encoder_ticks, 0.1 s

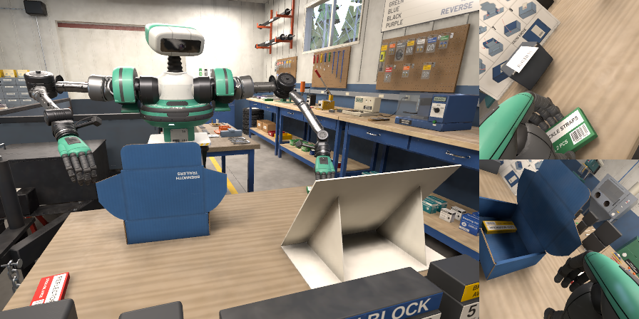R joints 33 97 -45 127 86 -28 0, 426 -279 967, 13 9 -99, 83 54 16, 39, tips 15 20 124, 21 74 125, 4 74 125, -13 74 122, -28 77 109. L joints 49 100 -88 88 153 -27 -81, 337 558 818, -1 1 -100, -93 38 1, 46, tips 16 -16 124, 21 -77 125, 4 -77 125, -12 -76 122, -28 -90 109. Torso joints 293. Base. Camera 1259 -1 1252, -93 22 -29, 23 97 0
2429,3150,1538,3490,3026,1730,2050,39,15,20,124,21,74,125,4,74,125,-13,74,122,-28,77,109,2606,3187,1048,3054,3794,1738,1124,46,16,-16,124,21,-77,125,4,-77,125,-12,-76,122,-28,-90,109,293,0,0,2048

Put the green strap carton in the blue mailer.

2429,3150,1538,3490,3026,1730,2049,39,15,20,124,21,73,125,4,74,125,-13,74,122,-28,76,109,2605,3189,1050,3056,3792,1737,1127,31,16,-30,122,21,-70,124,4,-72,124,-12,-75,122,-28,-90,109,293,0,0,2048
